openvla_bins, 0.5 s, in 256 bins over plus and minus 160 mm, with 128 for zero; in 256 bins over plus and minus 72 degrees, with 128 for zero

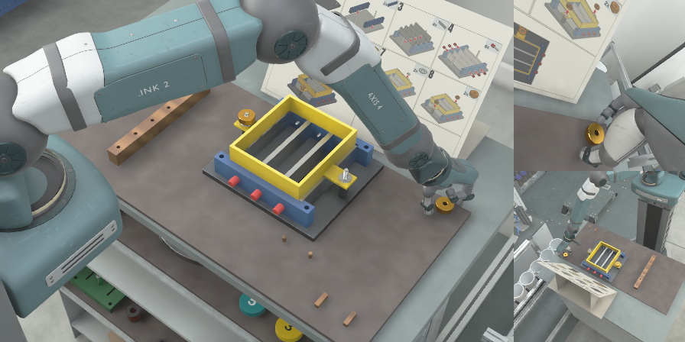R 329 58 1367, 0 67 74, 94 -26 23, 29, tips 15 16 125, 15 77 125, 6 44 75. Base. Camera 1079, 0 -67 -74

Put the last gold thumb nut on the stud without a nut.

128 128 128 128 128 128 39 128 137 128 128 121 128 128 128 128 128 128 128
